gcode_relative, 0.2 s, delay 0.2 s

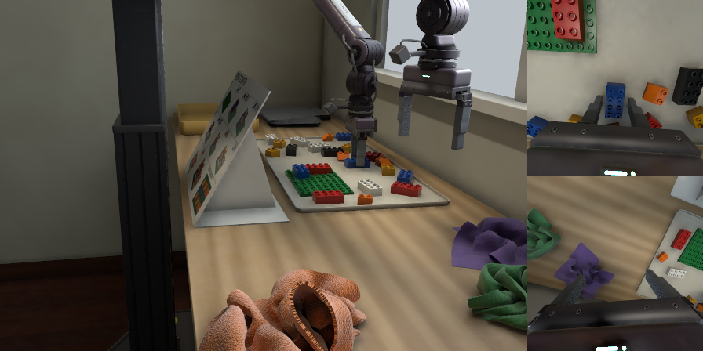R 415 -373 194, 0 0 -100, -39 92 0, 110. L 454 88 26, 0 0 -100, 6 100 0, 45. Base. Camera -33 -1217 394, 16 94 -29, 99 -17 1

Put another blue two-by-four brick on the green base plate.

T2 G91 G1 X0.0 Y0.0 Z0.0 A0.0 B0.1 C-0.5 S0.2
